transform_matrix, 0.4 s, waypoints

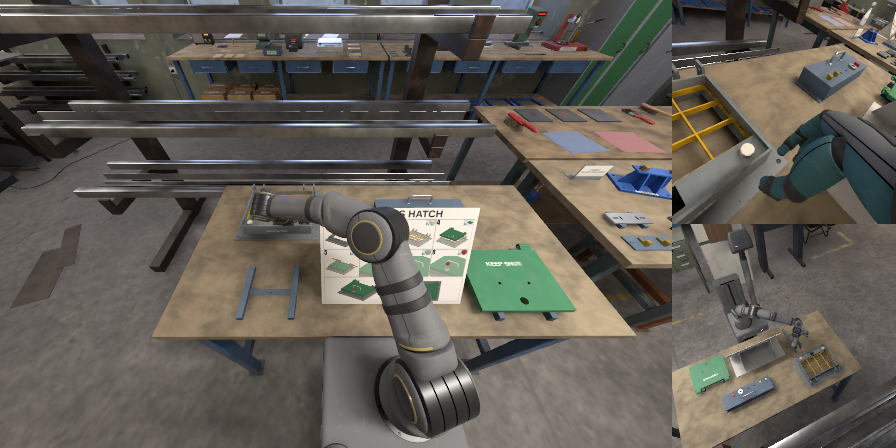R 531 288 101, 32 24 -92, 34 -93 -12, 18, tips 13 18 104, 13 61 106, 6 37 62. Base. Head 0 49. Camera 18 160 678, 66 0 -75, 0 -100 0
matrix: 0.882 0.345 0.322 0.531 0.276 -0.930 0.241 0.288 0.383 -0.124 -0.915 0.101; gripper: 0.018; thumb: 0.013 0.018 0.104; index: 0.013 0.061 0.106; middle: 0.006 0.037 0.062
base: 0.000 0.000 0.000
head: 0.000 0.851

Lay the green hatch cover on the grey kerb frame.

matrix: 0.849 0.032 0.528 0.453 -0.190 -0.913 0.362 0.306 0.493 -0.407 -0.768 0.107; thumb: 0.013 0.019 0.104; index: 0.013 0.061 0.105
head: -0.002 0.850
